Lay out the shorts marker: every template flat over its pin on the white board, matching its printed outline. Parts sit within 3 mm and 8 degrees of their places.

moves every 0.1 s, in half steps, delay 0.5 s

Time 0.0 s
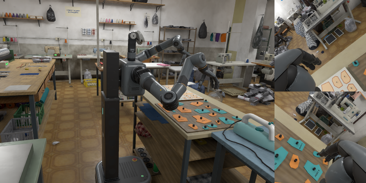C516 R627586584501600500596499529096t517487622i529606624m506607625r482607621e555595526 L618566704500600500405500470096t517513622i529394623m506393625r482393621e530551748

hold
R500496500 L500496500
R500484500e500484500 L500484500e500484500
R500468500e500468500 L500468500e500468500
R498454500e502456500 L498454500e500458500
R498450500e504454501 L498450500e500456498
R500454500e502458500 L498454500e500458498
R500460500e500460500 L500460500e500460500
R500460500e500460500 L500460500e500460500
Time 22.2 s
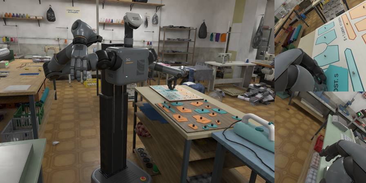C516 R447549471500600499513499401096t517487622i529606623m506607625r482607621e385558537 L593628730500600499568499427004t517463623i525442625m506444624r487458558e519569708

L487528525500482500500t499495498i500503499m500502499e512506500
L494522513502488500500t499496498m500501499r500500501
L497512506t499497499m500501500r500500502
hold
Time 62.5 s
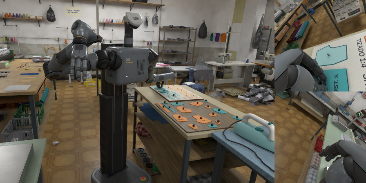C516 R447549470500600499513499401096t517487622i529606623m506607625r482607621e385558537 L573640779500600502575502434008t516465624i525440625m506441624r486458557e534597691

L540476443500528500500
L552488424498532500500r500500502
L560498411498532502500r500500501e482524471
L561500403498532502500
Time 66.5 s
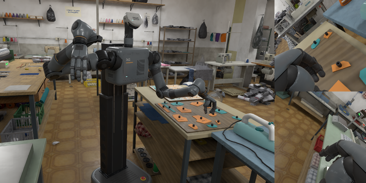C516 R447549471500600499513499401096t517487622i529606623m506607625r482607621e385558537 L636630575500600501403500478028t516475624i526431625m506431624r487460566e562614637

L500522486498514500500
L499514494
hold
hold
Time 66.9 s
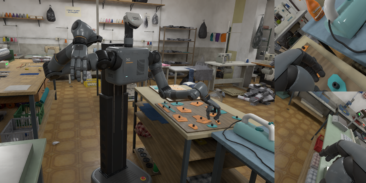C516 R447549470500600499513499401096t517487622i529606623m506607625r482607621e385558537 L635635558500600501400500502028t516475624i526431625m506431624r487460566e565612633

hold
L500508500t500494500i500505500m500505500
L500518500
L500520500i500505500m500505500
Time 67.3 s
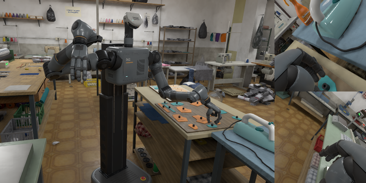C516 R447549470500600499513499401096t517487622i529606623m506607625r482607621e385558537 L635638556500600500400500508028t516475624i526431625m506431624r487460566e565612633

L500516500t500495500i499505500m500505500
L500510500t500495500i500505500m500505500
Li499505500m500505500
Lt500495500i499506500m500505500
Lt500495500i499506500m500505500
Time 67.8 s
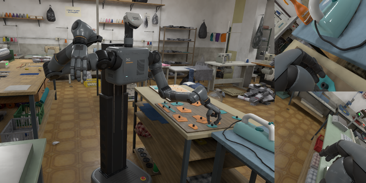C516 R447549471500600499513499401096t517487622i529606623m506607625r482607621e385558537 L635640556500600500400500508019t516471624i525435625m506436624r487460566e564613634

Lt501500500i499506500m500500499
Lt501497499i500502499m500502499
Lt501493497i500503498m500503498r500500499
L500498500t501489497m500505499r500500497
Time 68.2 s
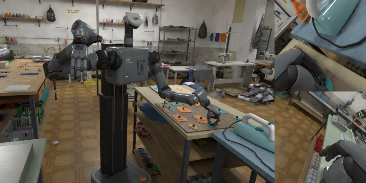C516 R447549471500600499513499401096t517487622i529606623m506607625r482607621e385558537 L635642556500600500400500508009t516466624i525441625m506441625r487460566e564613634

L500488500i500503499
L500476502t500492498r500500497
L501462508500504500500m500505498r500500497
L502454516500508500500
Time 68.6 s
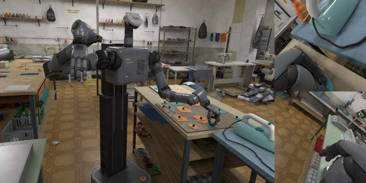C516 R447549471500600499513499401096t517487622i529606623m506607625r482607621e385558537 L635642556500600500400500508006t517466624i524445625m506442625r487460566e564613634

L501456536500516500500r500500497
L500466561500522500500
L501478587500526500500t500491497i500504498r500500497e493498584
L501488603500526502500r500499498
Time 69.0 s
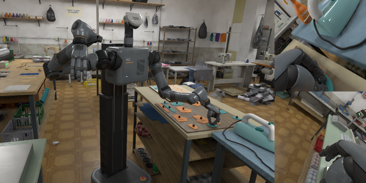C516 R447549470500600499513499401096t517487622i529606623m506607625r482607621e385558537 L635639557500600500400500508004t517464624i524444625m506442625r487460563e565613634

L498494611500526500500t500490497i500505498m500506497r500499498
L494498610500526500500t501489497
L492500610500526500500r500499499
L490500610500524500500
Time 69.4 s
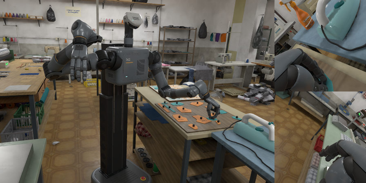C516 R447549470500600500513500401096t517487622i529606623m506607625r482607621e385558537 L635630566501600500402501521004t517464624i524444625m506442625r487460560e564613646

L486500609502524500500r500499499
L484500609502526500500
L482500609500526500500
L478500608500526502500
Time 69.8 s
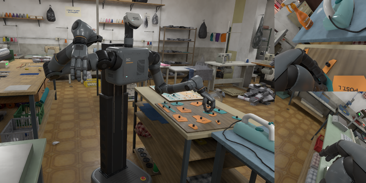C516 R447549471500600499513499401096t517487622i529606623m506607625r482607621e385558537 L634629590500600500408500540004t516464624i524445624m506443625r487459558e556610667

L474500606500526500500
L472500605500526500500
L468502605500524500500
L466502605500524502500
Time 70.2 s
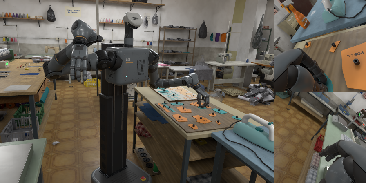C516 R447549471500600499513499401096t517487622i529606623m506607625r482607621e385558537 L631629613501600500418500557004t516464624i524445624m506442625r487458557e543601685

L464500604500526502500e446458525
L461500602500528500500e449484504
L459500602500526500500e451508486
L455502599500526502500e462516481
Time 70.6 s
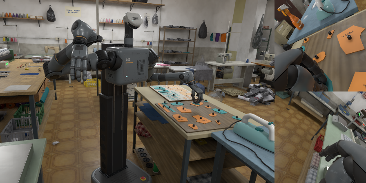C516 R447549471500600499513499401096t517487622i529606623m506607625r482607621e385558537 L626629636501600500430500572004t516464624i524445624m506442625r487458557e530590697

L451502599502526502500e471518478
L449502596502528502500e477508487
L447502596500528502500e485508488
L445504596500526502500e488500496
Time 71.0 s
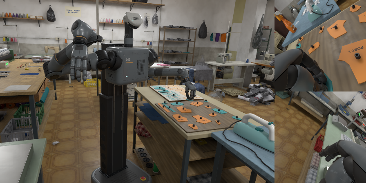C516 R447549471500600499513499401096t517487622i529606623m506607625r482607621e385558537 L617629659501600500445501584004t516464624i524445624m506442625r487458557e518586699

L444504592500526502500e487486506
L442502589502526502500
L445504584502526502500
L448510574500526502500
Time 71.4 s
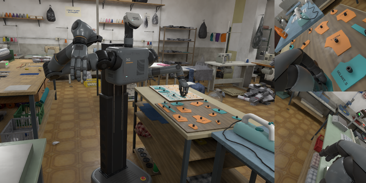C516 R447549471500600499513499401096t517487622i529606623m506607625r482607621e385558537 L607629680501600500463500593004t516464624i524445624m506442625r487458557e512588696

L458520557500526500500
L471530541502526500500
L483530522502520500500
L491522511500512502500
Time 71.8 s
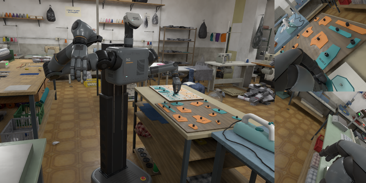C516 R447549471500600499513499401096t517487622i529606623m506607625r482607621e385558537 L595629700501600500481500598004t516464624i524445624m506442625r487458557e510584698

L497512506
Li500503499m500507497r500499500
hold
hold
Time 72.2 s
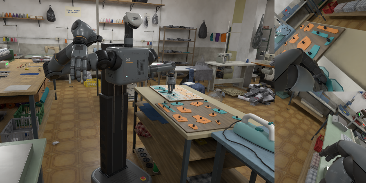C516 R447549471500600499513499401096t517487622i529606623m506607625r482607621e385558537 L586634711501600500500500600004t516464624i524445624m506442625r487458557e510582699

L500502498500496500500
L499504496500492500500
L500506498500492500500
L500510500
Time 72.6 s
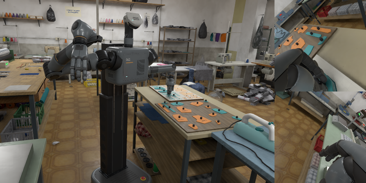C516 R447549471500600499513499401096t517487622i529606623m506607625r482607621e385558537 L586636712500600500503501600004t516464624i524445624m506442625r486457556e511582700

L500512500500498500500
L500512498
L500512500
L500510500
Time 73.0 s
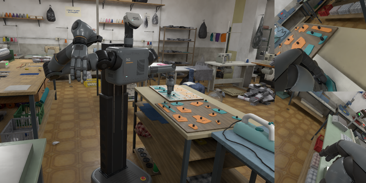C516 R447549471500600499513499401096t517487622i529606623m506607625r482607621e385558537 L586636712500600500500500600004t516464624i524444624m506442625r486457556e511582699

L500508500
hold
L500502500
hold
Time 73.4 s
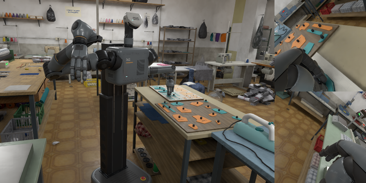C516 R447549471500600499513499401096t517487622i529606623m506607625r482607621e385558537 L586639712500600500498500600004t516464624i524444624m506442625r486457556e511583698

Lt500490497m500506497
Lt500496499i500502500m500503499
L500504500t500501500i500499500m500499500
hold
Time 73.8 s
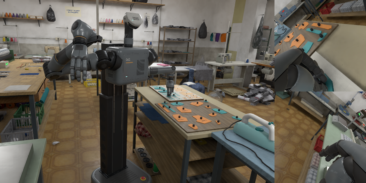C516 R446549470500600499513499401096t517487622i529606623m506607625r482607621e385558537 L586640712500600500498500600005t516464624i524443625m506441625r486457556e511584698

Lt500502500i500498500m500498500
L500504500500500500500t500503500i500497500m500498500
Lt500505500i500496500m500496500
L500496500t500512500i501491500m500490499r500502504
L500486500t500514500i501491500r500503506
L503472494500502500500t500509500m500494500r500503507
L504458484500504500500t500502500m500499500r500501506
L507460463500506500500t500498500r500500504
L512472439500510500500
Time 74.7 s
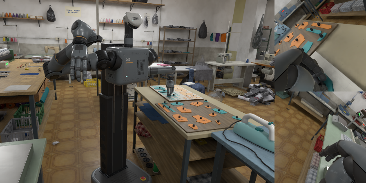C516 R447549471500600499513499401096t517487622i529606623m506607625r482607621e385558537 L586640712500600500498500600015t516469624i525439625m506437625r486457557e511584698

L519486416500512500500r500500502
L523494398500512500500r500500501
L524498392498512500500
L522500390498512500500
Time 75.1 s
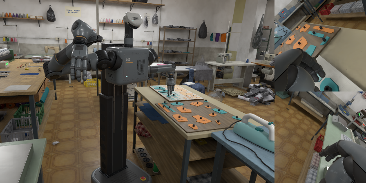C516 R447549471500600499513499401096t517487622i529606623m506607625r482607621e385558537 L587632708500600500501500600029t517477624i525432625m506431624r487460565e509582699

L520500390498512500500
L518500389500512500500
L518500389500512500500
L518498389498512500500
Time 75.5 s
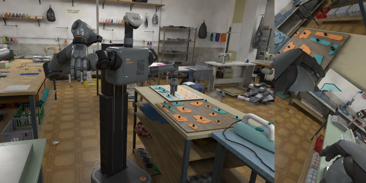C516 R447549471500600499513499401096t517487622i529606623m506607625r482607621e385558537 L591631687500600500510500599027t517475624i525432625m506431624r487460567e510585697

L516498389498512500500
L514500391500512500500
L514500391500512500500
L512500389498512500500
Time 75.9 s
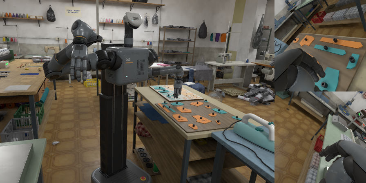C516 R447549471500600499513499401096t517487622i529606623m506607625r482607621e385558537 L595631663500600501519499598027t517475624i525432625m506431624r487460567e516589696

L512500389498512500500
L510498388498512500500
L508498388498512500500
L508500388498512498500e575526453
